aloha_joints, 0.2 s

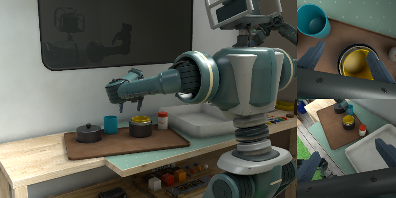R joints 92 104 -46 124 -40 75 -26, 302 -293 1272, 47 68 -57, 85 -53 7, 110. L joints 74 29 -73 79 -121 75 37, 626 136 957, 43 -9 -90, -21 -98 0, 85. Torso joints 417. Base. Camera -766 927 1338, 82 -53 -20, -55 -84 0
[1.284, 0.503, -1.270, 1.385, -2.115, 1.311, 0.640, 0.77, 1.597, 1.809, -0.810, 2.156, -0.690, 1.311, -0.458, 1.00, 0.417, 0.000, 0.000, 0.000]

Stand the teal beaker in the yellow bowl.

[1.297, 0.500, -1.251, 1.232, -2.104, 1.258, 0.558, 0.77, 1.597, 1.809, -0.810, 2.155, -0.690, 1.311, -0.458, 1.00, 0.417, 0.000, 0.000, 0.000]
